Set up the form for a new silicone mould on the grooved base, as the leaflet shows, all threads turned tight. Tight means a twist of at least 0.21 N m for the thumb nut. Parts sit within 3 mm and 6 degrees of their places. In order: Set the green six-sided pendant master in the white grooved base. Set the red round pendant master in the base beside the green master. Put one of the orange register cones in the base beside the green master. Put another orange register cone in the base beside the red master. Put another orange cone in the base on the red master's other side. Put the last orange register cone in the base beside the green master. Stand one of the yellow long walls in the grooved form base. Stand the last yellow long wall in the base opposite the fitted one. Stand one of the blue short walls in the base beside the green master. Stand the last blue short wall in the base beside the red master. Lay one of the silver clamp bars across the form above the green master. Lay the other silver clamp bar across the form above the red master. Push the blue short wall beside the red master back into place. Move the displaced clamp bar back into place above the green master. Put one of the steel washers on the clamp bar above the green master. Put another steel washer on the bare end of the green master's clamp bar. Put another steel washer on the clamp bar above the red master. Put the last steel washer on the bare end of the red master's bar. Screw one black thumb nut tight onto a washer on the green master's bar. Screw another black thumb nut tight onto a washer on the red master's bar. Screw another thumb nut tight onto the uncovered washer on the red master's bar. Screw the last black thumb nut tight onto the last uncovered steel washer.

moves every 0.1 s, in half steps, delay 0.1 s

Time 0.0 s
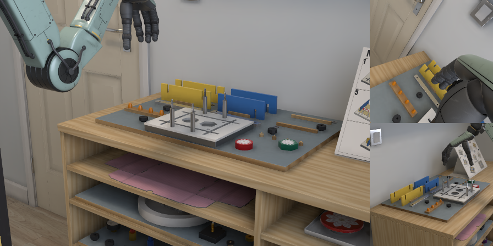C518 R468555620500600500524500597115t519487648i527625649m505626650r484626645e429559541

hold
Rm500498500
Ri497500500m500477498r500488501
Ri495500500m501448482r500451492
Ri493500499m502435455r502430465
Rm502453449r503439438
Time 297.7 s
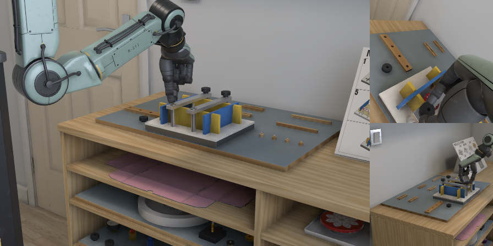C518 R495591601499600500524500597010t519535648i521575649m508553576r487552567e426562525

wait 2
Rt501506499i501495499
Rt500499500i500499500
Ri500501500
Rt500499500
Ri500501500
Rt500499500i500501500
R491502489501492498500
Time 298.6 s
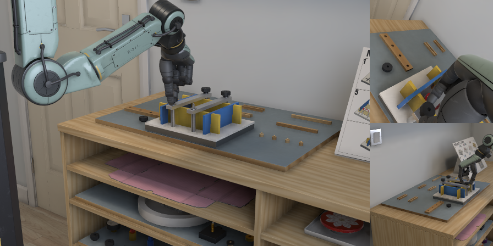C518 R495591601499600500524500597013t519533648i521577650m508553576r487552567e425562525

R476502471501478498500
R477502472500478500500
R495504488497488501500
R517502499i501488498
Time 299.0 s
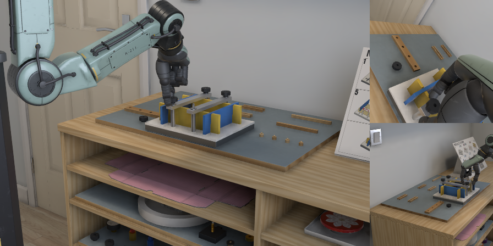C518 R492592597501600501512499599019t519532648i520587651m508553576r487552567e424562524

R528500498i501486497
R530500491i501485497
R529500480i501484496
R519500500500492500500i502483496
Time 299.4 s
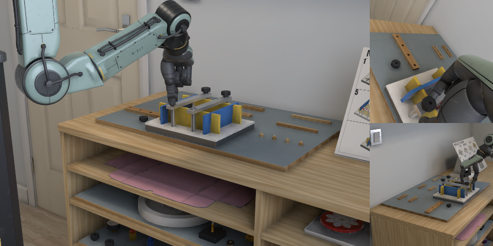C518 R497592598500600500511500599018t519532648i519585651m508553576r487552567e428562527

R504500545500478500500i502482496
R493500555500476500500i502486496
R486498525i501494498
R479498500i499507502m500500502r500499502
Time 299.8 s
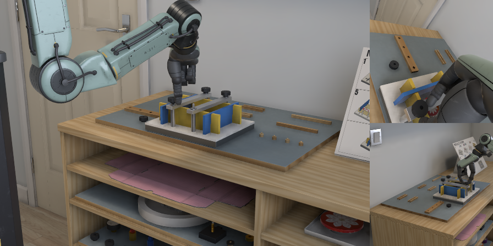C518 R498592604500600500499500600013t517529649i522567646m508553576r487552567e434562530

R472500495t503505499i498511503
R470500501t505505499i498510503
R469500513t506507499
R480500496500492500500t507509499
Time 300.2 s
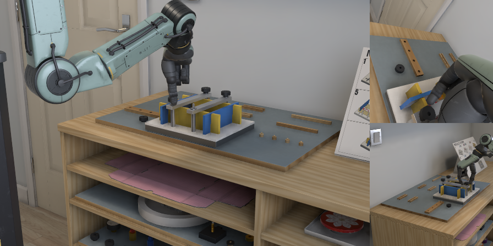C518 R493592603500600500499500600020t517526649i521577649m508553578r487551569e430562528

R498500453500478500500t505511499
R511500445500478500500t502508499
R517500478499488502500t499499500i500502500m500500502r500498504
R524500503t497496501m500499505r500498505
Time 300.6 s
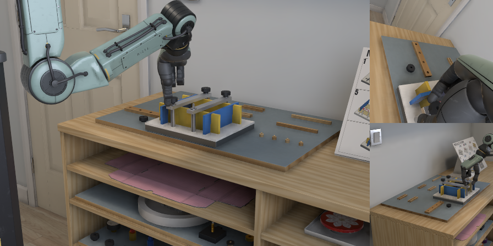C518 R492592597500600501486499599013t522537648i520584650m508553578r487551569e431562528

R531500508i500495499m500499505r500499504
R535500501i499493499
R535502488i499490499
R522500505500494500500i501488498
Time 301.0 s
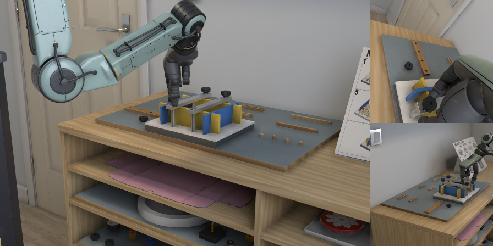C518 R497592598500600500485500599019t520532649i519587651m508552583r487549574e436562531

R495500549500480500500i501487498
R480500557499478497500i501490498
R481500521499488497500i500499500m500500502r500500501
R479500493i499504501m500500503r500499502
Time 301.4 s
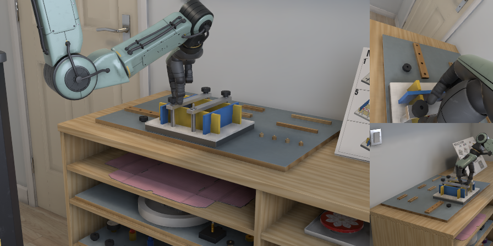C518 R497592605501600499473501596016t518528649i521574649m508552583r487550574e440561534

R475500486i499506501
R471500493t505504499
R467500504t506506499
R482500490501492503500t507508499
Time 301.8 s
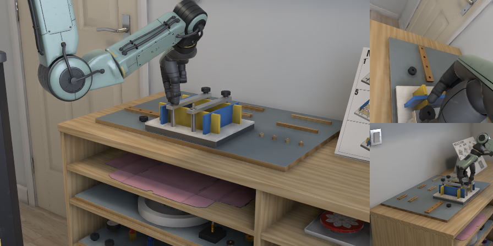C518 R492592603501600499472501596021t517526649i520580650m508552586r487549576e436562531

R511500453501480503500t505510499
R526500450500478500500t501505499
R524500484t498499500m500500502r500500502
R522500511
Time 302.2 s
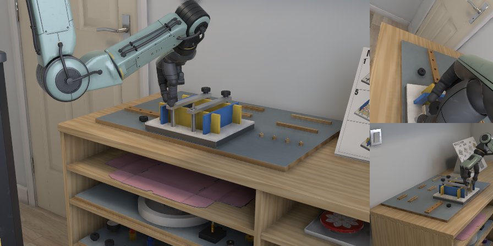C518 R493592596500600501460500592015t522535648i520585651m508552586r487549576e438562532

R527500515t498497500r500500502
R533500508i500493499
R537502497
R520500510500498500500i500490498
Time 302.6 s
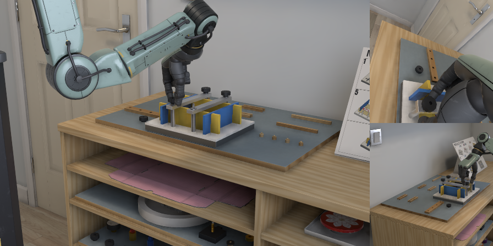C518 R498592599500600500460500592019t520532648i520587651m508552588r487548578e443561535

R486500544500494500500i501489498
R468500547500494500500t500500501i501492499
R476500516i500501501m499500501r500500501
R482500490500498500500i499504501
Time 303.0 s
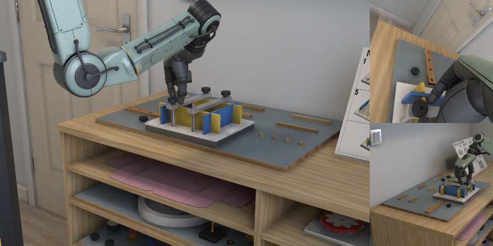C518 R497592605500600500457500590016t519530648i521576649m508552588r487548578e445561537

R478500483
R473502487t505505499
R467502498t506507499
R481500486500502500500t506509499i500501500
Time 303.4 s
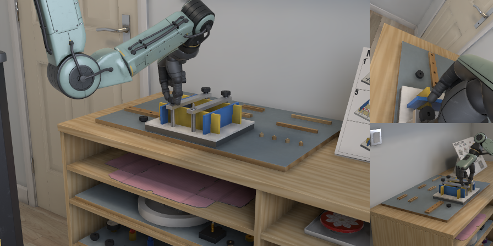C518 R492592602500600500456500590022t517525649i520580650m508552589r487548579e440561534

R514500456t505511499
R531500455t502505499
R523502486t499499500m500500501
R520500510t497497500r500500501
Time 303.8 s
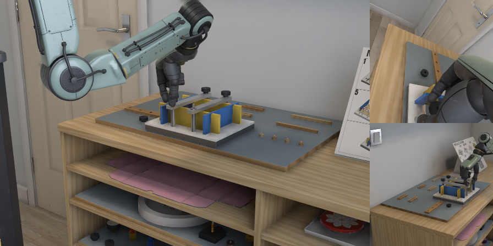C518 R493592596500600500456500590014t522535648i520583650m508552589r487548579e439562533

R526500517
R532502512i499494499
R535502501i499492498
R520500510t500499500i500490498
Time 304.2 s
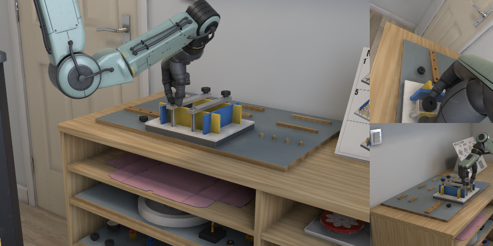C518 R497592599500600500456500590019t520532648i520587651m508552589r487548580e443561535

R486500544i501489498
R468500547
R474500515i500501500
R481500488i499504501
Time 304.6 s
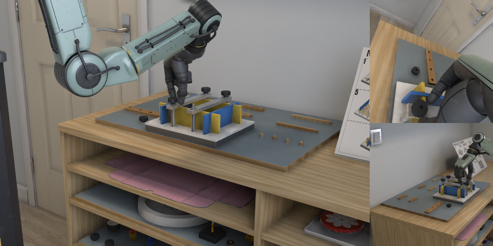C518 R496592605501600499457501590017t518528649i521577649m508552589r487548580e444561537

R478500483t503504500
R472500489t505504500
R467500498t506506500i500501500
R481500486t506508499
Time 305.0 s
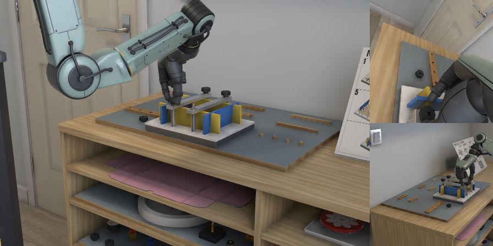C518 R492592602501600500457501590022t517525649i520580650m508552590r487548580e440561534

R512500456t504510499
R529500455
R525502487t499499500
R519500512t498497500
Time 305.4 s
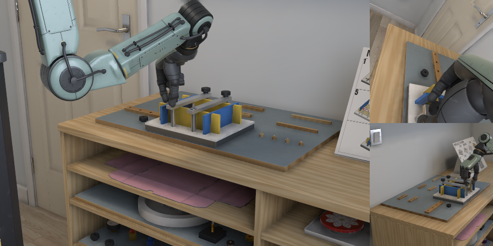C518 R493592596500600500456500590015t522534648i521585650m508553590r487548580e440561533

R526500519i499495499
R532502510i499493499
R536502499i499492499
R515500500i500490499
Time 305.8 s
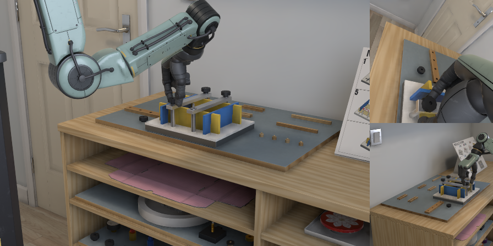C518 R498592599500600500456500590019t520531648i519587651m508553590r487548580e445561535

R475500513i501489498
R461500517i501490498
R474500509
hold
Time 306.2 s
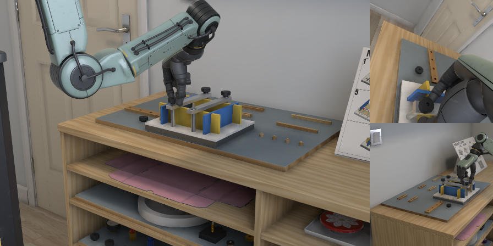C518 R495592601500600499457501590015t520531648i521578649m508552589r487548580e442561535

Ri499499500
Ri499502501
Ri499503501
R497498495
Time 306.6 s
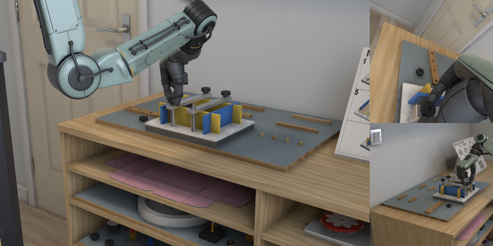C518 R495592601500600500457500590015t520531648i520578650m508552589r487548580e442561535

R495500475i500502500
R496502459
R502502475
R510500503
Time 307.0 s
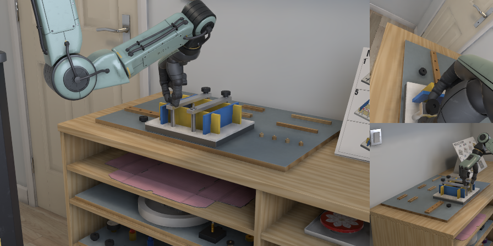C518 R494592596500600500456500590020t520531648i520588651m508552590r487548580e439561533

R520502515i500491499
R527502515i500491498
R532502506i500489498
R531500501i500488498
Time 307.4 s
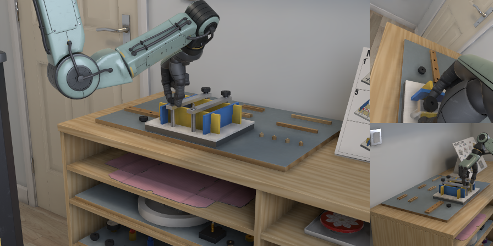C518 R496592598500600500456500590020t520531648i520587651m508552590r487548580e443561535

R502500526i501488498
R474500550i501489498
R471500533i500497499
R480500498i499504501
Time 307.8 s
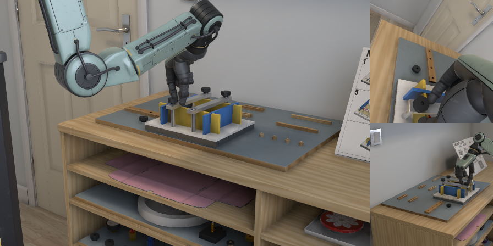C518 R497592605500600499456501590015t519530649i521575649m508552589r487549580e445561537

R480500483i499506501
R475500486t504503500i499505501
R468500494t505505500
R471500497
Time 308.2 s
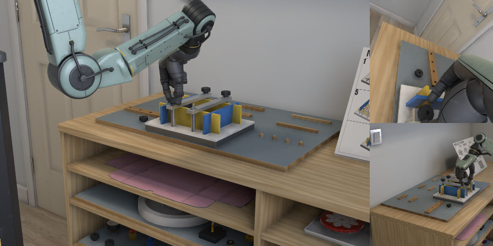C518 R494592603501600500457501590020t516527649i520580650m508553590r487549580e441561535

R496502472t505509499
R524500449t503509499
R529500467t500502499
R520500502t498498500
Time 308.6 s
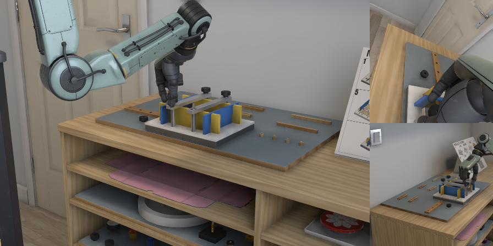C518 R492592597501600500457500590014t521533648i520581650m508553590r487549580e439562533

R522500517
R529502515i500493499
R534502505i500492499
R531500501i500490499
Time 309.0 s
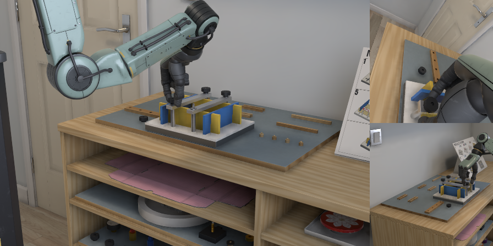C518 R496592599500600500456500590019t520532648i520587651m508553590r487549580e443561535

R502500526
R474500550i501490498
R471500533i500497499
R479500500i500502500
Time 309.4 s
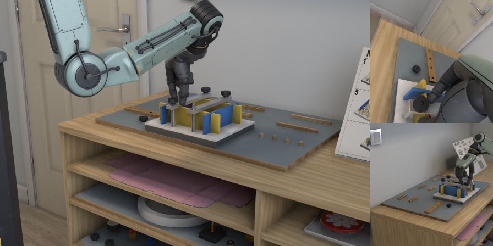C518 R497593605500600499456501590016t519530649i521577649m508552589r487549580e444561537

R480500485i499504501
R476500484i499504501
R469502492t506505500
R471500497
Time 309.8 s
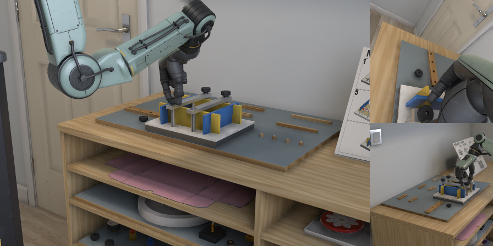C518 R493592602501600500457501590021t516526649i520580650m508552590r487549580e440561534

R496500472t506509499
R524500449t504509499
R529502467t500503500
R521502500t498498500
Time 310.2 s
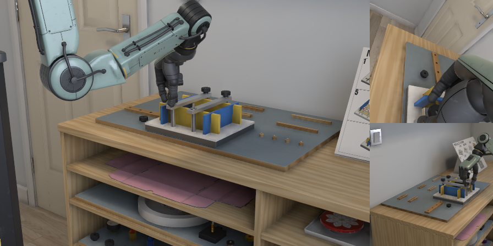C518 R492592597501600500457500590015t522533648i520581650m508553590r487549580e439562533

R522500515i500495499
R529500515i500493499
R534502505t499499500i500491498
R531502501i500490498
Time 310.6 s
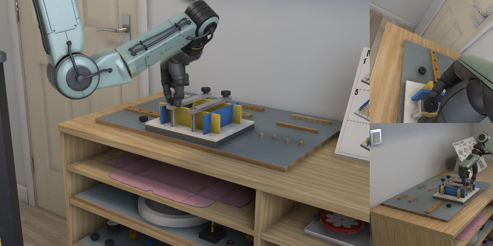C518 R497592599500600500456500590020t520531648i520587651m508553590r487549580e444561535

R502500526i501488498
R473500552i501489498
R471500533i500497500
R480500498i499503501
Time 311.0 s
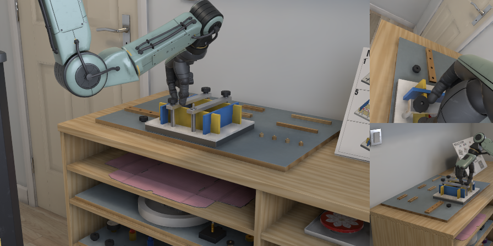C518 R497593604500600499457500590015t520531649i521577649m508552589r487549580e445560537

R480500483i499505501
R476500484t504503500
R469500492t506505500
R471500497
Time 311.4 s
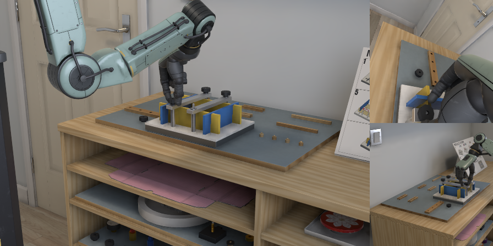C518 R493593602501600500457501590021t516527649i520580650m508553590r487549580e440561534

R496502474t506508499
R524500449t503508499
R529500467t500502499
R520500502t498499500
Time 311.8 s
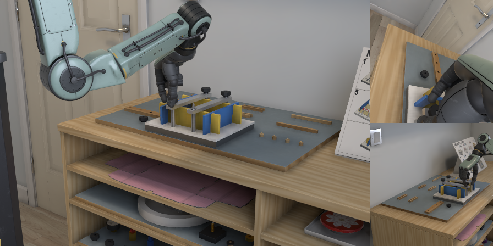C518 R493593596500600500456500590016t522533649i520584651m508553590r487549580e439562533

R524500518t498498500
R531502516t498498500i499494499
R534502505i500492499
R530500499i500491498
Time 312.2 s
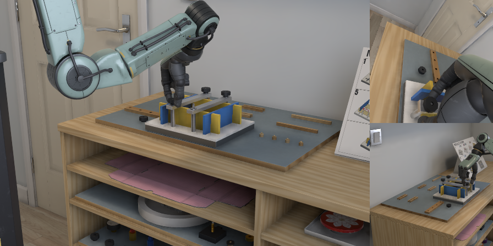C518 R497593599500600500456500590019t520532648i519587651m508553590r487549580e444561535

R500500525i501489498
R473500552i501489498
R470500535i500497500
R481500500i499503501
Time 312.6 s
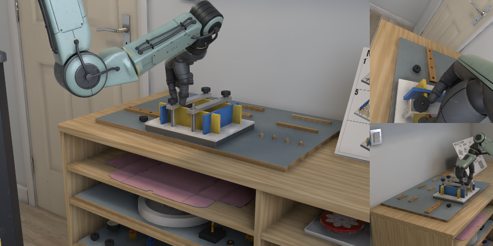C518 R497593605500600499456501590016t519530648i521577649m508552589r487549580e444561537

R482500484
R476500484t504504500i499503500
R467500492t506504500i500502500
R470500497t507506500
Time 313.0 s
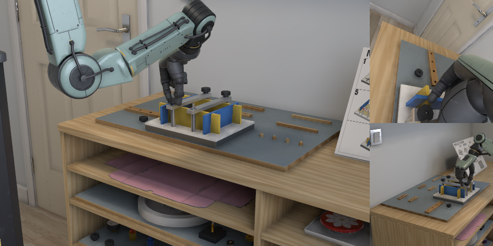C518 R493593602501600500457501590021t516526649i520580650m508552590r487549580e440561534

R495502475t506509499
R523502453t503509499
R528500471t499502500
R520500502t498498500
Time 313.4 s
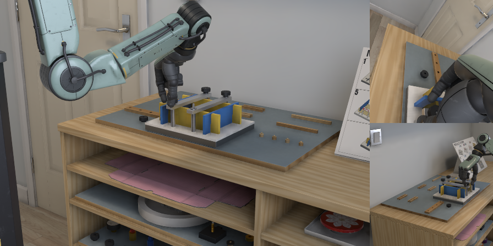C518 R492593597501600500457500590014t522534648i520581650m508553590r487549580e439562533

R522500515
R527500515t498498500i499494499
R529500507i499493499
R525500500i499492499
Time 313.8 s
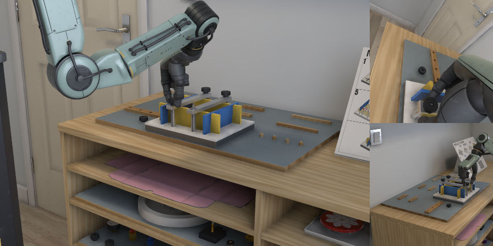C518 R497593599500600500456500590019t520532648i520586651m508553590r487549580e444561535

R498500506i500490498
R470500514i500490498
R470500509i500492499
hold
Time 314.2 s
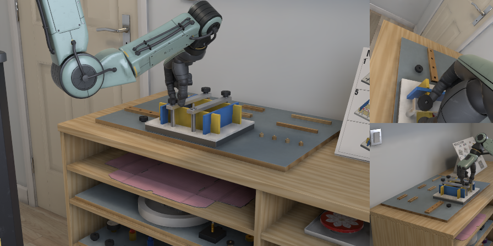C518 R497593601500600500457500590016t519531649i520581650m508552589r487549580e443561535

R497500501
Ri499499499
Ri499500500
Ri499501500
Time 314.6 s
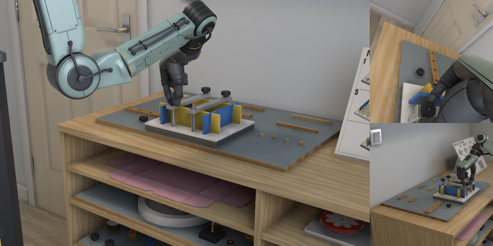C518 R495593601500600500457500590014t519531649i521577650m508552589r487549580e442561535

R497500489i499502500
R494500467i499503500
R495500469
R502502492
